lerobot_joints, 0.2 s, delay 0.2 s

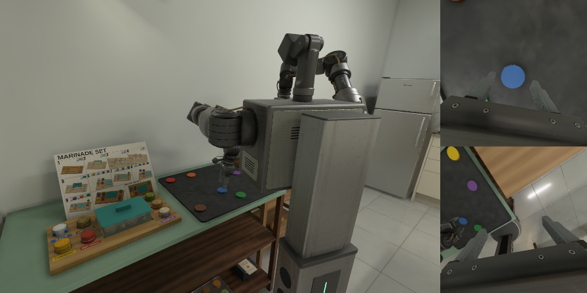R joints 133 25 -129 88 -74 39 145, 560 -279 1179, 0 0 -100, 0 -100 0, 110. L joints 90 3 -120 91 -72 -2 85, 486 112 836, 1 22 -98, 100 -6 0, 71. Torso joints 763. Base. Camera -564 490 1402, 90 -31 -30, -31 -95 3
{"right_j1.pos": 133.4, "right_j2.pos": 25.0, "right_j3.pos": -128.9, "right_j4.pos": 88.2, "right_j5.pos": -74.2, "right_j6.pos": 39.0, "right_j7.pos": 145.1, "right_grip.pos": 100, "left_j1.pos": 89.9, "left_j2.pos": 2.5, "left_j3.pos": -120.1, "left_j4.pos": 91.1, "left_j5.pos": -72.4, "left_j6.pos": -1.8, "left_j7.pos": 85.3, "left_grip.pos": 64, "t1.pos": 763.2, "forward.pos": 0.0, "left.pos": 0.0, "turn_left.pos": 0.0}

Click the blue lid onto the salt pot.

{"right_j1.pos": 133.3, "right_j2.pos": 24.9, "right_j3.pos": -128.9, "right_j4.pos": 88.1, "right_j5.pos": -74.2, "right_j6.pos": 39.1, "right_j7.pos": 145.1, "right_grip.pos": 100, "left_j1.pos": 87.8, "left_j2.pos": 2.4, "left_j3.pos": -121.1, "left_j4.pos": 89.3, "left_j5.pos": -71.1, "left_j6.pos": -3.3, "left_j7.pos": 84.0, "left_grip.pos": 64, "t1.pos": 763.2, "forward.pos": 0.0, "left.pos": 0.0, "turn_left.pos": 0.0}
